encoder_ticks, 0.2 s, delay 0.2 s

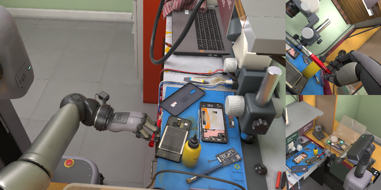R joints 79 60 77 141 -9 91 -77, 476 -123 108, 65 -7 -76, 74 -17 65, 6, tips 13 29 104, 20 47 105, 5 47 104, -9 37 47. Torso joints 662. Camera 487 -531 654, -6 71 -70, 100 9 0
2949,2729,2920,3654,1950,3083,1177,6,13,29,104,20,47,105,5,47,104,-9,37,47,662

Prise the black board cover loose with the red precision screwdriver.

2910,2669,3026,3649,2142,3296,1254,0,14,46,98,19,40,102,5,39,101,-9,37,47,663
